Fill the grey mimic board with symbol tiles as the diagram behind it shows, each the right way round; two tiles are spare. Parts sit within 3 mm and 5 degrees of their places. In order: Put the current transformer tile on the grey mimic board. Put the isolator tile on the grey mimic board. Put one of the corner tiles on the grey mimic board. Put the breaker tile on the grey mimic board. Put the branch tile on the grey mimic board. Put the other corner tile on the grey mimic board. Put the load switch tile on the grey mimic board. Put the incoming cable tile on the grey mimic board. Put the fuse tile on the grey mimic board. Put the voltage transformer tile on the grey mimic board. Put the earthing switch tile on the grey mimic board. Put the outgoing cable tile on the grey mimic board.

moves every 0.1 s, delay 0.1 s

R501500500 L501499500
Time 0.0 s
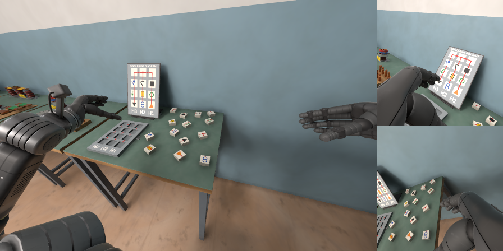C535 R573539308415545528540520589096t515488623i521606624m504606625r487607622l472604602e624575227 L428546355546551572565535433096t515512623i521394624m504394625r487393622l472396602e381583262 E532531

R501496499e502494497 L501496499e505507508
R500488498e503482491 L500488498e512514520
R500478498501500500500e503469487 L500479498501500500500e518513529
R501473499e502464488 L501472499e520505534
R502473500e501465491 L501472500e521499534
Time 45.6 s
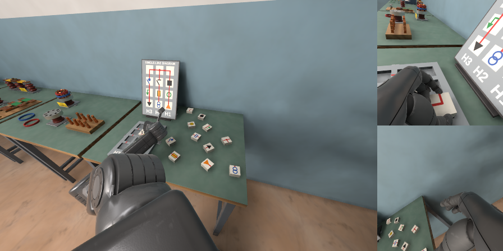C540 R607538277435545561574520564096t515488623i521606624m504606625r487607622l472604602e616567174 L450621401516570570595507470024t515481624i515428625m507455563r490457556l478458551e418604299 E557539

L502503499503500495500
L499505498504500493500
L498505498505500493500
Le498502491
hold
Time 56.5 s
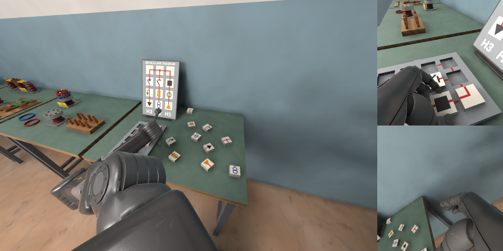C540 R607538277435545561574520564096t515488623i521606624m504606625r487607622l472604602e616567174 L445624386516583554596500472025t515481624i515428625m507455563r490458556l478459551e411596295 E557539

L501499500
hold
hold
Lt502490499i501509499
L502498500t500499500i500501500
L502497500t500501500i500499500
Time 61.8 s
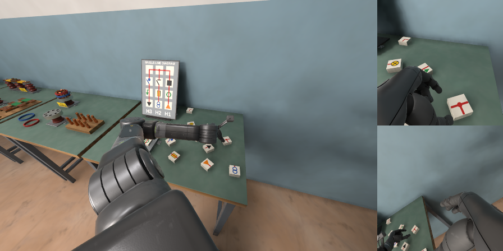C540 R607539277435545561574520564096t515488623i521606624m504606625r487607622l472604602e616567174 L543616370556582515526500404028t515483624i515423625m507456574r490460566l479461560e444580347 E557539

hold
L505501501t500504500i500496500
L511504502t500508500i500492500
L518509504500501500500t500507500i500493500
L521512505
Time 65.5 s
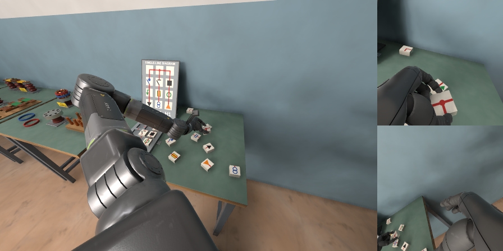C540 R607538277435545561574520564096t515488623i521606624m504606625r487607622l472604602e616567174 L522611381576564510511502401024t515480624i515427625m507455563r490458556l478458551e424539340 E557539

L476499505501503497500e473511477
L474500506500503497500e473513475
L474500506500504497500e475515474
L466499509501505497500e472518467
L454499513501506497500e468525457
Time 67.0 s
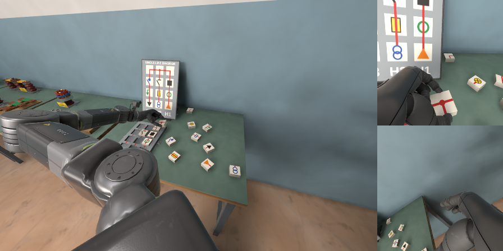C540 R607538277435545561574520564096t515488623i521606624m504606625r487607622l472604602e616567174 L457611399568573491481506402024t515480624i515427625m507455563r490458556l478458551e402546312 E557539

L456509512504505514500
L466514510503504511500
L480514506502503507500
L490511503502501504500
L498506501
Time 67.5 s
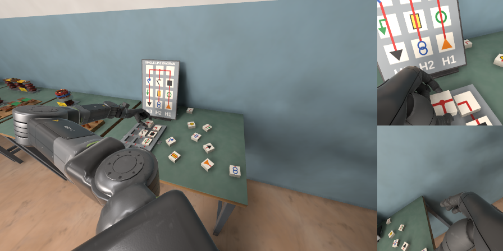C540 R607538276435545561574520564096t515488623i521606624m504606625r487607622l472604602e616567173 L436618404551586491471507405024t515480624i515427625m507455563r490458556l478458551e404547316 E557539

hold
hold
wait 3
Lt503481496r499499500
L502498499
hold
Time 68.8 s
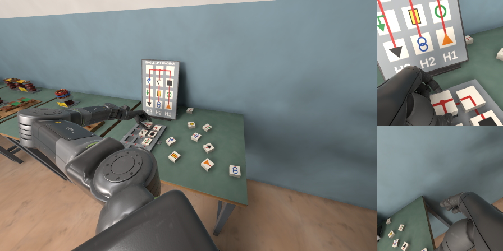C540 R607538276435545561574520564096t515488623i521606624m504606625r487607622l472604602e616567173 L436621405549587492470509405024t516480624i515427625m507455563r489457556l478458551e404550316 E557539

L502503497497500499500
L501503499495500498500
L500504501493500496500
L500504502493500496500
L501502502
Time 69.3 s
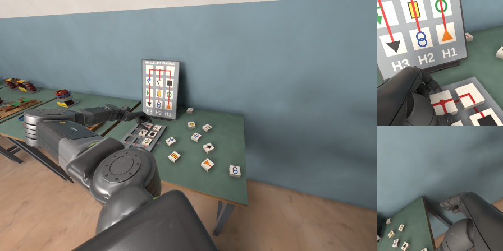C540 R607538276435545561574520564096t515488623i521606624m504606625r487607622l472604602e616567173 L435623404553584486471503404024t516480624i515426625m507455563r489457556l478458551e406551320 E557539

L501500501498500499500
hold
hold
hold
Lt501491498i501510498
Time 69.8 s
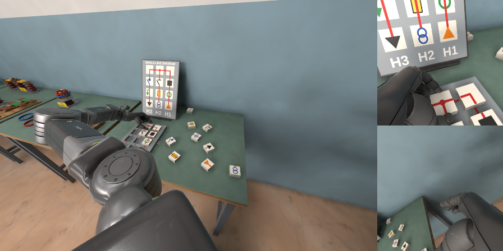C540 R607538276435545561574520564096t515488623i521606624m504606625r487607622l472604602e616567173 L435624405554583484470501404024t516480624i515426625m507455563r489457556l478458551e407552321 E557539

L501498500t500499500i500501500
L501497500t500501500i500499500
L501496499t500501500i500498500
L502492499t500501500i500498500
L502487499t500501500
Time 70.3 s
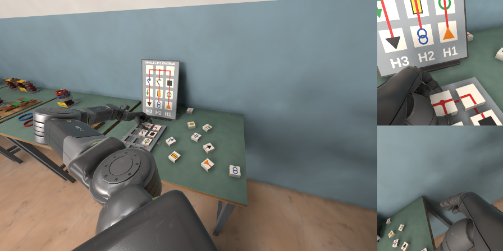C540 R607538276435545561574520564096t515488623i521606624m504606625r487607622l472604602e616567173 L436622405554583484470501404028t516482624i515424625m507455563r489457556l478458551e407551321 E557539

L504482499500498500500t500501500i500499500
L508479497500496500500t500501500m500501504r500502503l501501503
L514480495500491499500m500502507r500501503l500501503
L520484492500487498500m500502507r500502506l501502506
L527491490500483496500m500500506r500500504l500501504
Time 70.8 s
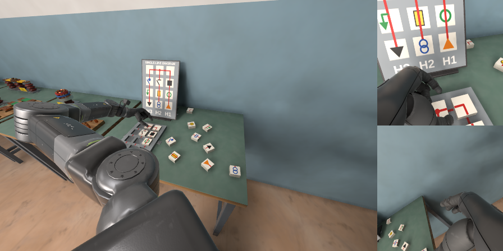C540 R607538276435545561574520564096t515488623i521606624m504606625r487607622l472604602e616567173 L440614403556582490481501402028t516483624i515423625m507457569r490459560l478459554e404542315 E557539

L531495489500481496500m500499505r500500502l500500503
L534498490500480496500r500500502l500500502e502476495
L536499493500480496500e506477502
L540501498500479497500r500500502
L546500503500479497500r500500502l501500501
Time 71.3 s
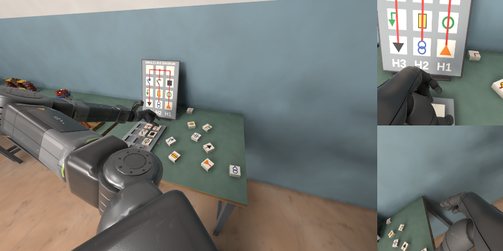C540 R607538277435545561574520564096t515488623i521606624m504606625r487607622l472604602e616567174 L457613401562578510516501401029t516483624i515423625m507456574r490459564l478460558e405531313 E557539

L551500509501479497500
L554500514501480496500
L555500517502480497500r500501501l500501501e524514540
L554500518502479497500e528520542
L550499518502479497500
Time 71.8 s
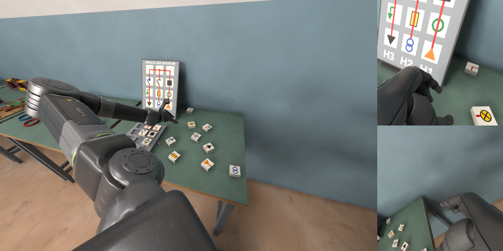C540 R607538277435545561574520564096t515488623i521606624m504606625r487607622l472604602e616567174 L483613408559574533549500413029t516483624i515423625m507456574r490460566l478461560e415535330 E557539

L546499519502479497500
L538498522503479498500
L531499524503479498500l501500500
L520499527503479498500
L512500530503479498500
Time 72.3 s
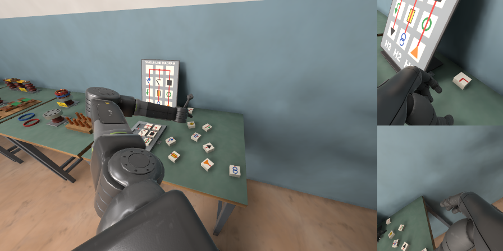C540 R607538277435545561574520564096t515488623i521606624m504606625r487607622l472604602e616567174 L499613419548570553574500433029t516483624i515423625m507456574r490460566l479461560e429548344 E557539

L504501532503479498500
L500504533503480498500
L497507531504482498500
L497509527503484499500
L497508519502488500500
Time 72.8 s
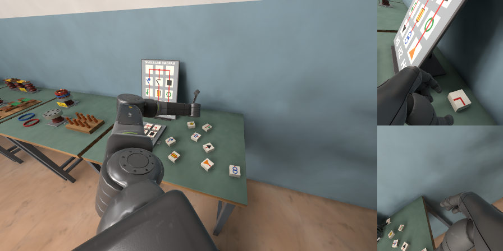C540 R607538276435545561574520564096t515488623i521606624m504606625r487607622l472604602e616567173 L500615435529566570592500462029t516483624i515423625m507456574r490460566l479461560e446558353 E557539

L498505511502492500500
L498502504
L499500500
hold
hold
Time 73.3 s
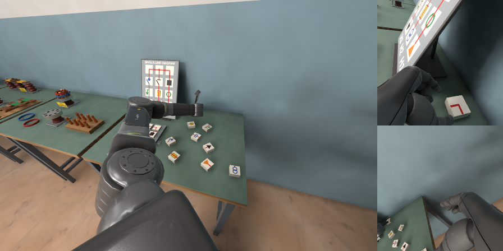C540 R607538276435545561574520564096t515488623i521606624m504606625r487607622l472604602e616567173 L499618440522564573596500471029t516483624i515423625m507456574r490460566l479461560e453562355 E557539

hold
hold
hold
L499498499
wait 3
L501500505t500506500i500495500
L503502512t500508500i500493500
L506505519
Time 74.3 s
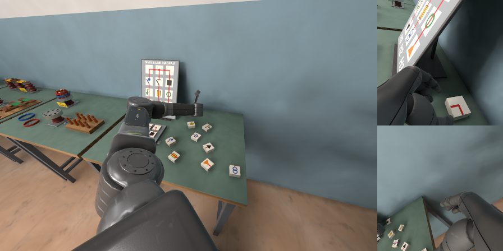C540 R607538276435545561574520564096t515488623i521606624m504606625r487607622l472604602e616567173 L499618442522564573596500470033t515486624i515420626m507456574r490460566l479461560e455563355 E557539

L508509522e524507504
L507511520
L505511516
L502508508
L500505503
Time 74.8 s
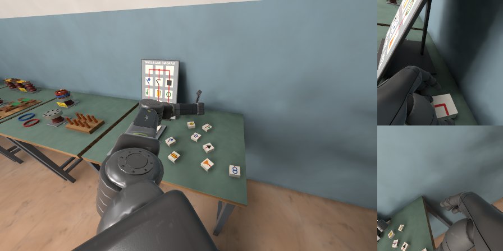C540 R607538276435545561574520564096t515488623i521606624m504606625r487607622l472604602e616567173 L502623451522564573596500470040t515491624i515416625m507456574r490460566l479461560e464567356 E557539

hold
hold
hold
L501499499500499499500t500495500i500503500
L501500499t500490500i500508500
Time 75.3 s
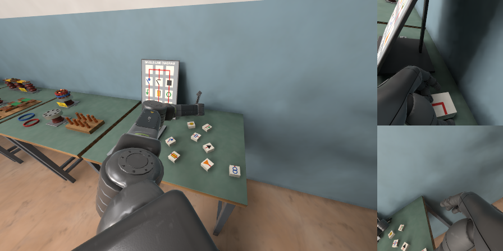C540 R607538276435545561574520564096t515488623i521606624m504606625r487607622l472604602e616567173 L502625452522564573596500471039t515490624i515417625m507456574r490460566l479461560e466568356 E557539

Lt500487500i500512500
Lt500489500i500512500
Lt500498500i500501500
L499497499t500496499i501506499m500500499r500500499l500500499
L500491499t501489497i502514497m500500497r500500497l500500497
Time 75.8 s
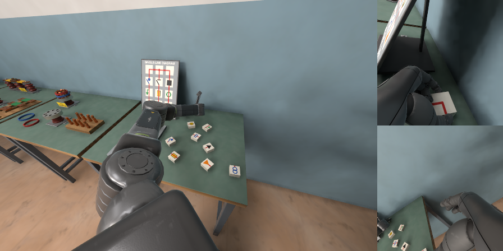C540 R607538276435545561574520564096t515488623i521606624m504606625r487607622l472604602e616567173 L502625452522564573596500471025t515481625i515425626m507456574r490460566l479461560e466568356 E557539

L500483498t501483496i502518495l501500497
L500474496i502517496m500500497r500500497
L499468494t501481496i502518496m500500497r500500497l501499497
L501470487500500501500m500500497
L502477480m500500497r500500497l500500498
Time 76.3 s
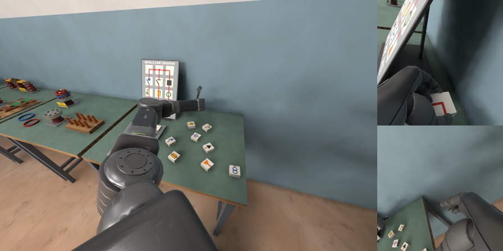C540 R607538276435545561574520564096t515488623i521606624m504606625r487607622l472604602e616567173 L502614450522564573596500471024t515480624i516427625m507456569r490460561l479460555e461564356 E557539

L503487471499500501500t502481496m500500497r500499497l500500498
L502494466
L501498463499500501500m500500497r500499498l500499498
L500499463
L496499464500500501500m500499497r500499498
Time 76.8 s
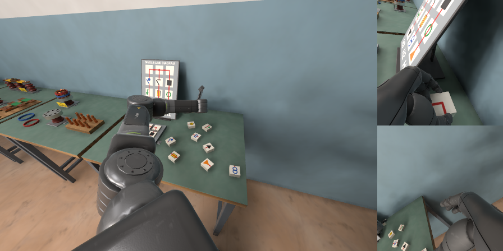C540 R607538276435545561574520564096t515488623i521606624m504606625r487607622l472604602e616567173 L503611434521566572596501471024t515480624i516427625m507456565r490459558l478460552e453561355 E557539

L491499466499500501500
L486499473499500501500r500499499l500499499
L484499480e482498493
L482500483500500501500e481500492
L483499486e483502492
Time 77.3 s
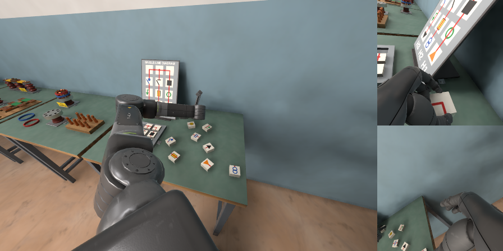C540 R607538277435545561574520564096t515488623i521606624m504606625r487607622l472604602e616567174 L497612421520566572596502471024t515480624i516427625m507455563r490458556l478459551e443559352 E557539

L487499490e487500494
L490498493e492499496
L491498495e492499496
L491498495499500501500e493501496
L491499494e493500496
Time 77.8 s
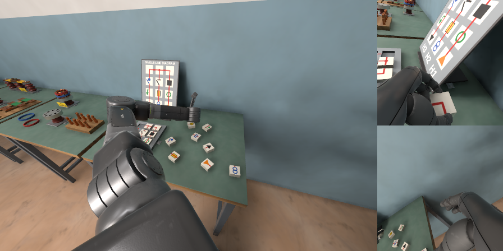C540 R607538277435545561574520564096t515488623i521606624m504606625r487607622l472604602e616567174 L491611418520567572596503471024t515480624i516427625m507455563r490458556l478459551e438558349 E557539

L491499494e493500496
L491499495e492498496
L492499495e491501495
L491498494e490503494
L485499491e482526484
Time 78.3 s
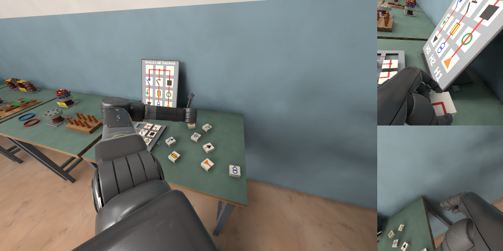C540 R607538277435545561574520564096t515488623i521606624m504606625r487607622l472604602e616567173 L487611416520567571596503471024t515480624i516427625m507455563r490458556l478459551e434559347 E557539

L476499488e472542472
L467498487500499501500
L461498485t503481496r499499499
L455497482500500501500e467536451
L449498480500500501500e469539442
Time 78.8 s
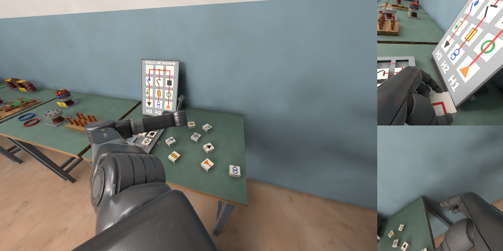C540 R607538277435545561574520564096t515488623i521606624m504606625r487607622l472604602e616567173 L471612409519568571596504471024t516480624i516427625m507455563r490457556l478459551e419578329 E557539

L446498480e475537438
L447499483500500501500e480527443
L450499488500500502500e487521450
L455499495e492516461
L461499501500499501500
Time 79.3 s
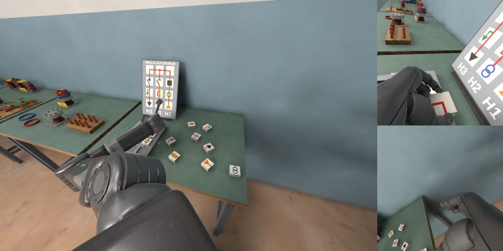C540 R607538277435545561574520564096t515488623i521606624m504606625r487607622l472604602e616567174 L445611402518569570595506471024t516480624i516427625m507455563r489457556l478459551e410591303 E557539

L466499506
L468498509500500501500e500505488
L469502509499500502500e502508489
L470505508e501505492
L474510508e499501494
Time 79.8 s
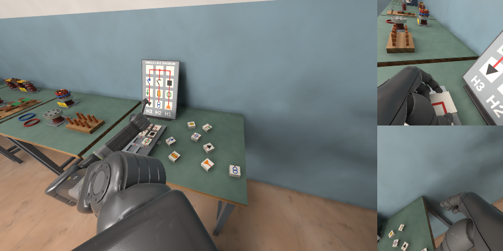C540 R607538277435545561574520564096t515488623i521606624m504606625r487607622l472604602e616567174 L428612406516570569595507471024t516480624i516427625m507455563r489457556l478459551e409593296 E557539

L479514506
L487515504
L494512501500500501500
L499507500
hold
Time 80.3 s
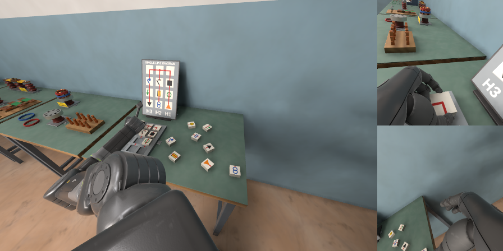C540 R607538277435545561574520564096t515488623i521606624m504606625r487607622l472604602e616567174 L421619408516571569595508471024t516480624i516427625m507455563r489457556l478459551e409595294 E557539

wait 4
L502498500
L503498500
hold
hold
L501499500
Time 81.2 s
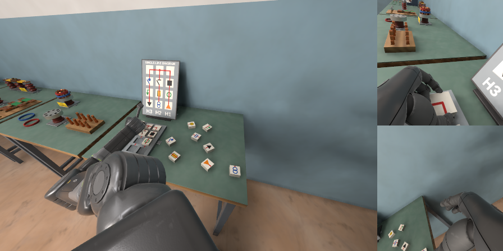C540 R607538277435545561574520564096t515488623i521606624m504606625r487607622l472604602e616567174 L421619408515571569595508471024t516480624i516427625m507455563r489457556l478459551e410595295 E557539

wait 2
L501502500
L500505501499500501500
L501505501
L504503502
L504502501502500497500e500502498
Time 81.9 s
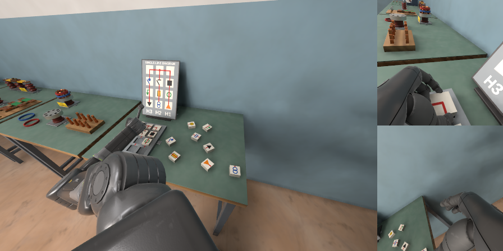C540 R607538277435545561574520564096t515488623i521606624m504606625r487607622l472604602e616567174 L421622409515571568595508471024t516480624i516427625m507455563r489457556l478459551e410595295 E557539

L502503499504500495500
L499504498505500493500
L499504498504500493500
L499502499t501482496i502519496
L500500499501500499500
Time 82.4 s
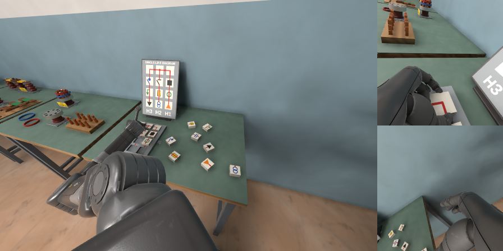C540 R607538277435545561574520564096t515488623i521606624m504606625r487607622l472604602e616567174 L421623409522565572596500471024t516480624i516427625m507455563r489457556l478459551e411598292 E557539

hold
hold
Li502518496
Lt500492499i500509499
L501498500t500501500i500499500
L501497500
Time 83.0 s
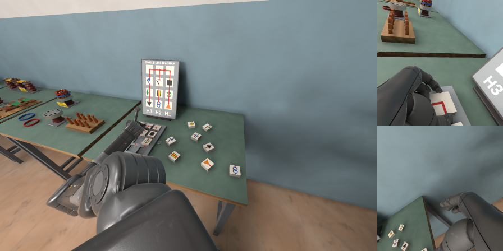C540 R607538277435545561574520564096t515488623i521606624m504606625r487607622l472604602e616567174 L421623409522565573596501471025t516481624i515426626m507455563r489457556l478459551e411598291 E557539

L501495500t500501500i500499500
L501489499t500502500i500499500
L501480499e494490502
L501465500e491484505
L502452500i500499500m500501504r500501504l500500502e495489508
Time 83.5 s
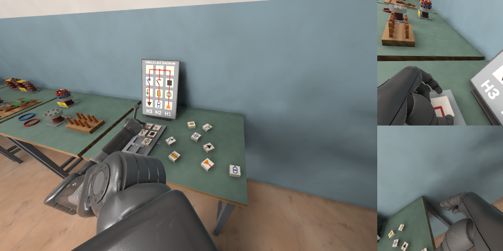C540 R607538277435545561574520564096t515488623i521606624m504606625r487607622l472604602e616567174 L421616409521565573596501471029t516483624i515424626m507455563r489457556l478459551e409595292 E557539

L502444500m500501506l500501503e499495510
L501445499t499500500m500500506r500502507l501502506e498493512
L501457500m500500506e496489511
L502471500m499500505r500499503l500500503
L501485500m499501504r500500502l500500502
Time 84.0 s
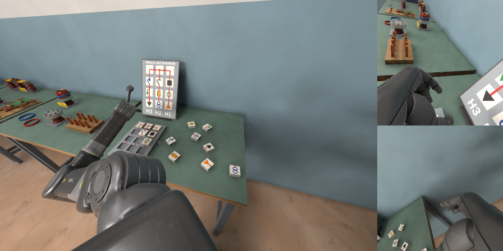C540 R607538277435545561574520564096t515488623i521606624m504606625r487607622l472604602e616567174 L421594409522565573596501471029t515484624i515423626m506456572r490459563l478460557e408590298 E557539

Lr500500502
hold
Lm500500501l501500501
Lr500501501
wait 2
B498502504
B491507516
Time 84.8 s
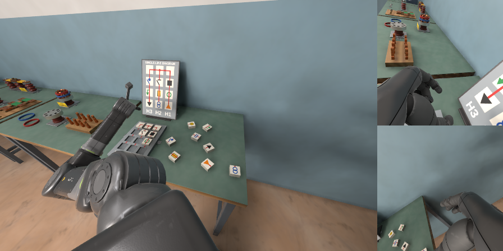C540 R607538277435545561574520564096t515488623i521606624m504606625r487607622l472604602e616567174 L421592409521565573596501471029t515484624i515423626m506457574r490460566l479461559e407590298 E557539

B480515533
B470522549
L494501500 B463528561
B459530568
B458531569
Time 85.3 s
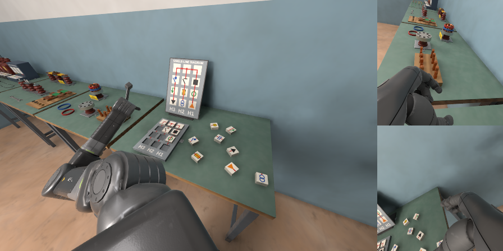C540 R607538276435545561574520564096t515488623i521606624m504606625r487607622l472604602e616567173 L420593409521565573596501471029t515484624i515423626m506457574r490460566l479461559e408590297 E557539

B460529565
B466524556
B474518543
B485512527
hold
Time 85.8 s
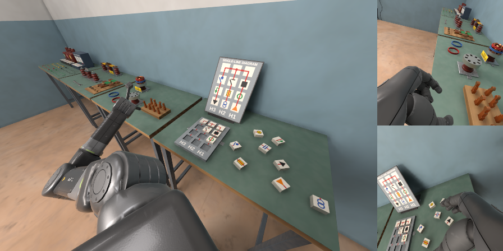C540 R608538276435545561574520564096t515488623i521606624m504606625r487607622l472604602e618567173 L422592408522565573596500471029t515484624i515423626m506457574r490460566l479461559e410590298 E557539

hold
hold
L500499499500500500500
hold
hold
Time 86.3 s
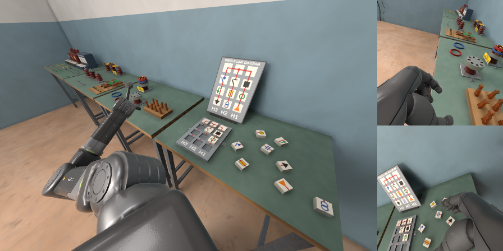C540 R607538277435545561574520564096t515488623i521606624m504606625r487607622l472604602e616567174 L421592409522565573596501471029t515484624i515423626m506457574r490460566l479461559e407590298 E557539

hold
hold
hold
L507500498500501500500t500504500i500496500
L513501495501503500500t500507500i500493500
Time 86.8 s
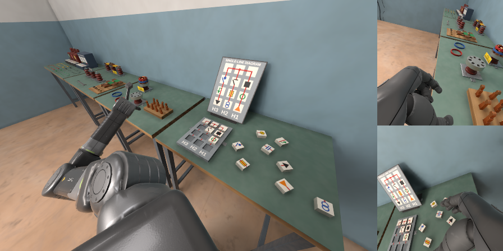C540 R607538277435545561574520564096t515488623i521606624m504606625r487607622l472604602e616567174 L421593408522565573596501470030t515484624i515422626m506457574r490460566l479461559e408590298 E557539

L525503490502505499500
L536505486503507499500e502508490
L547507483503510499500e503509489
L552509481503511499500e504510489
R501500500 L555510480503512498500e505511491
